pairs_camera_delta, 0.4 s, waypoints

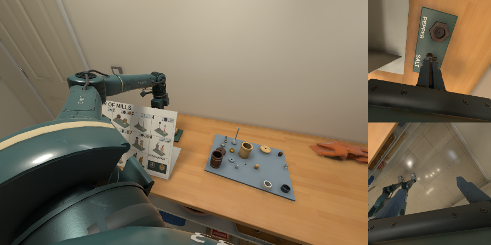R 636 291 -80, 0 80 60, 68 44 -58, 110. L -124 -36 750, 0 80 60, 29 -57 77, 5. Base. Head 47 37. Camera 1437, 0 -80 -60

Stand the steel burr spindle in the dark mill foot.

R: position x=+0 y=+0 z=+0 | L: position x=-52 y=-5 z=+33 rotation rx=+0.0 ry=-0.7 rz=+0.1 grip=-5 | base forward=+0 left=+0 turn_left=+0.0 | head pan=-0.1 tilt=+0.0
